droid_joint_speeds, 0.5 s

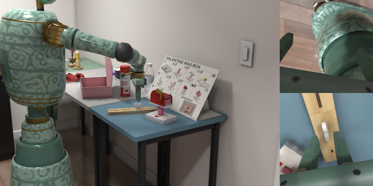R joints 79 46 -97 92 102 -85 -84, 487 -264 861, 0 1 -100, 39 92 1, 25. L joints -34 6 -21 121 21 -99 51, 140 158 703, 0 0 -100, 0 -100 0, 110. Torso joints 358. Base. Camera -628 -1951 1484, 53 80 -28, 83 -55 0

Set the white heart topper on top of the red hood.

[-0.10, -0.07, -0.05, -0.14, -0.11, 0.17, -0.11, 0.77, 0.00, 0.00, 0.00, 0.00, 0.00, 0.00, 0.00, 0.00, 0.001, 0.000, 0.000, 0.000]
